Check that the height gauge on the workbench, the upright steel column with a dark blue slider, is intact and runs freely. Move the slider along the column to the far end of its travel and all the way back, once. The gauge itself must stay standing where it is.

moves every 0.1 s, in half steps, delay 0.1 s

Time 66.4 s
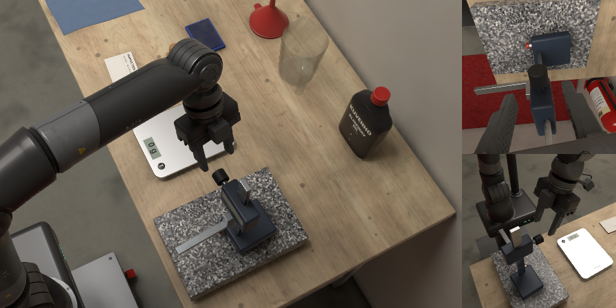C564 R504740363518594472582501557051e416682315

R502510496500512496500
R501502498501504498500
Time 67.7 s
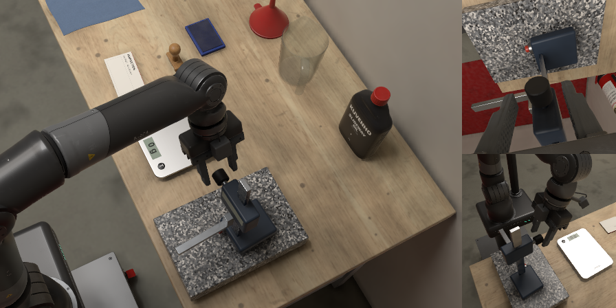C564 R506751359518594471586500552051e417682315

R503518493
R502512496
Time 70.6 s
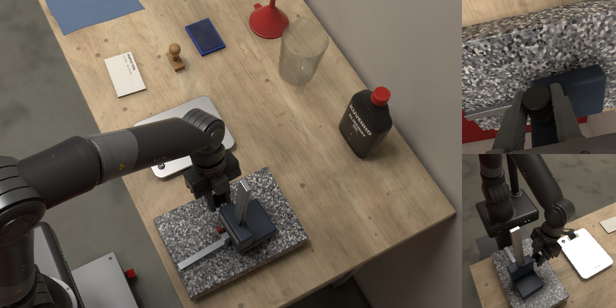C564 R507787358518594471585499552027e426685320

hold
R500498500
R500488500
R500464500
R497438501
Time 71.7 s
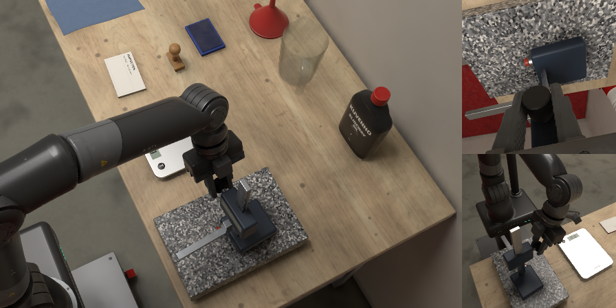C564 R507762358517594471585501552027e419683316

R499458502
R499466502
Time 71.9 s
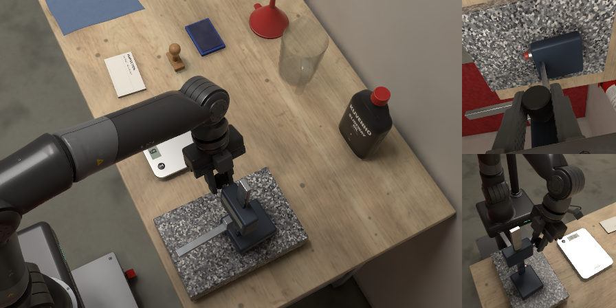C564 R507759358517594471585501552027e418683316

R499476502
R499482502
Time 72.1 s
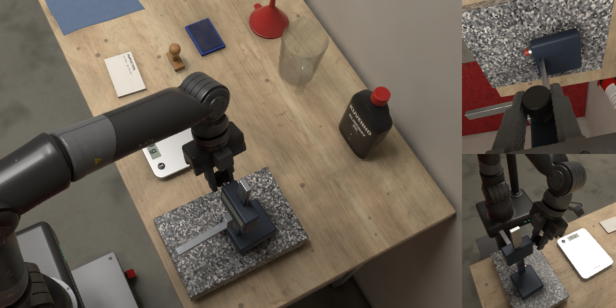C564 R507756358517594471585501552027e418683315

R499484502
R499486502
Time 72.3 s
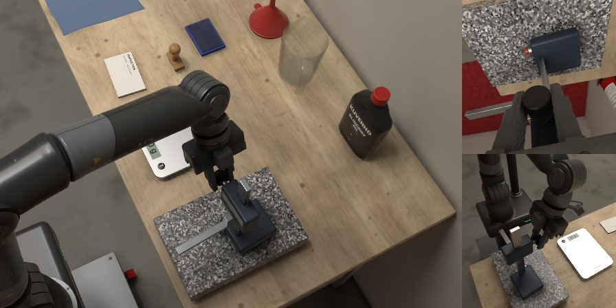C564 R507755358517594471585501552027e418683315

R499488502
hold
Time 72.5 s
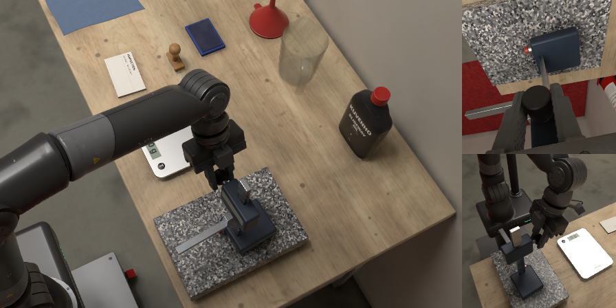C564 R507755358517594471585501552027e417683315

hold
R499494502501500498514
R499498502501500498517
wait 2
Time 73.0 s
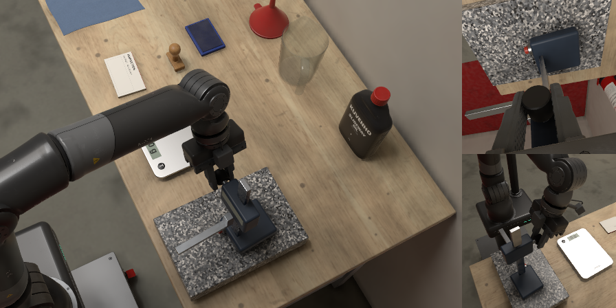C564 R507755358517594471585501552029e417683315

hold
hold
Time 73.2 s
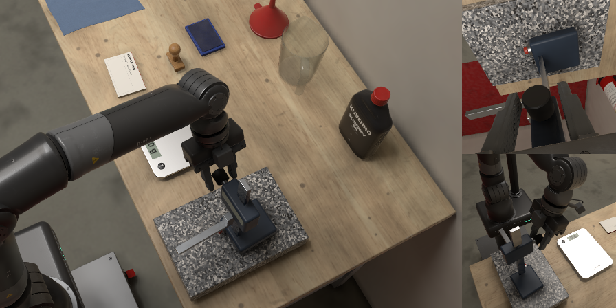C564 R507754358518594471585500552044e417682315

hold
R500498500500500500522
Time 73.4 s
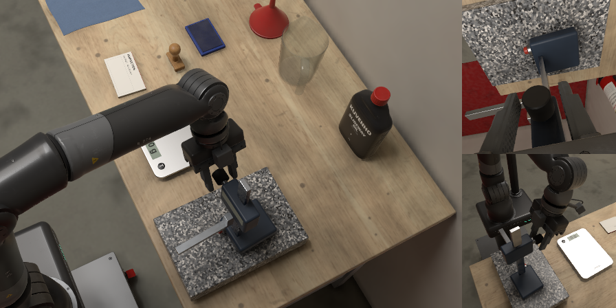C564 R507755358518594471585500552044e417682315

R497490503
R495476506500500500535
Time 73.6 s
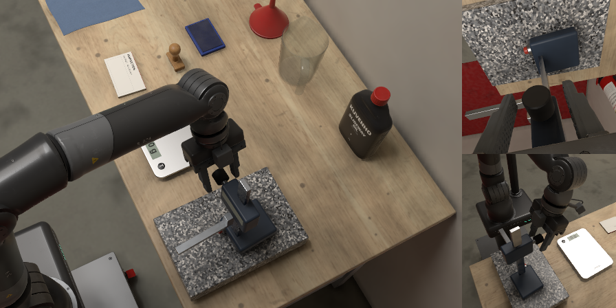C564 R507754358518594471585500552058e417682315

R488454517
R485434524500500500539
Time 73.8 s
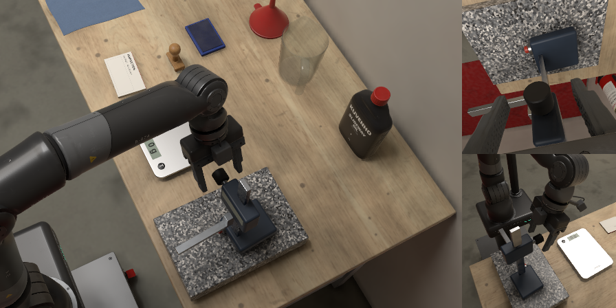C564 R506750359518594471586500552080e416682315

R481424533
R479426537
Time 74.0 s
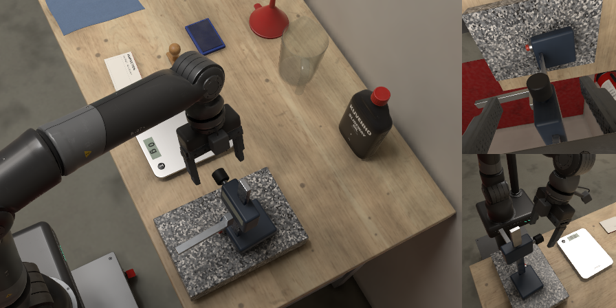C564 R504742362518594471585499552098e416682315

R475430539
R475434539
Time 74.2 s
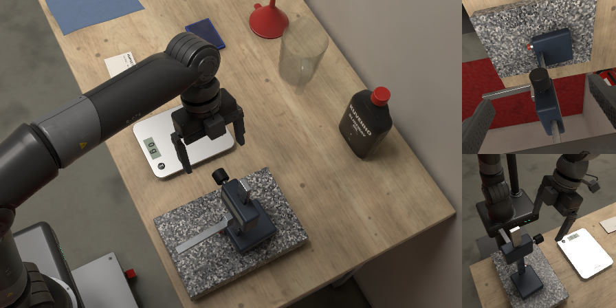C564 R501735366518594471585500552110e416682316

R479450532
R486470522
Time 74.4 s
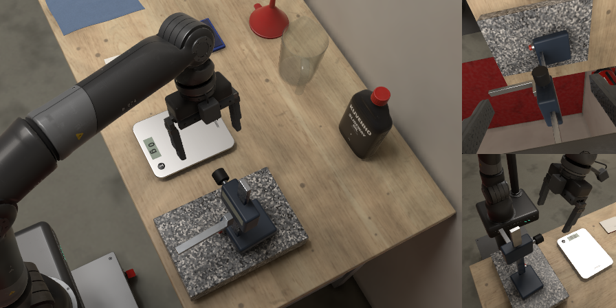C564 R500730369518594471585500552110e416683317

R493486510
hold
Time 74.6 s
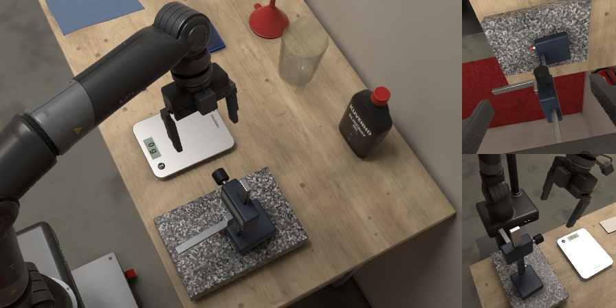C564 R498728371518594471585500552110e417683318

hold
hold
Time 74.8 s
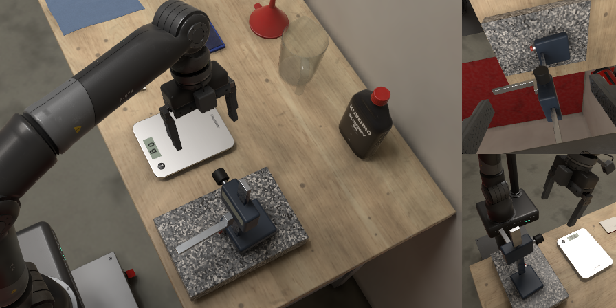C564 R498727371518594471585500552110e417683318

hold
hold
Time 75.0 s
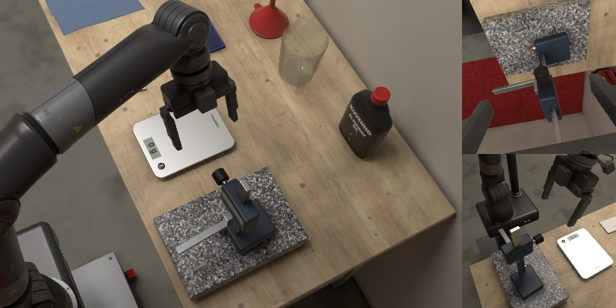C564 R498727371518594471585500552110e417683318

hold
hold
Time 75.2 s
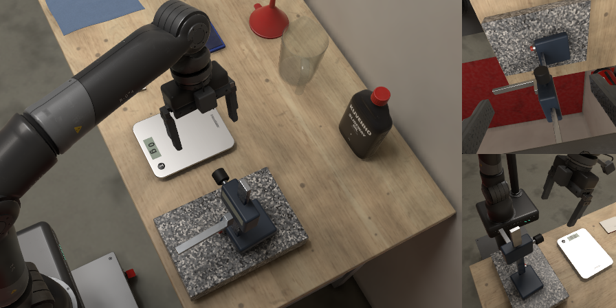C564 R498728371518594471585500552110e417683318

hold
hold
